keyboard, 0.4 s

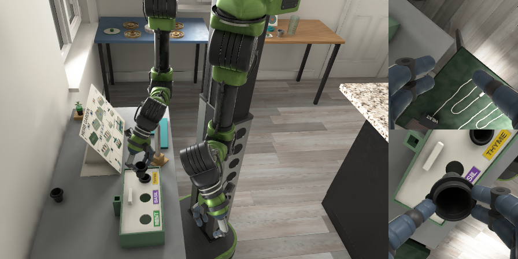R -151 846 791, 0 100 1, 67 -1 74, 36, tips 0 -27 145, 12 26 146, -12 26 147. L 91 762 483, 0 100 1, 67 0 -74, 38, tips 0 29 145, 12 -27 146, -12 -27 146. Base. Camera 1916, 4 64 77, 100 -6 0

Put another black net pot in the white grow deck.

R> d5 f86 s2 q10 x15 L> x1
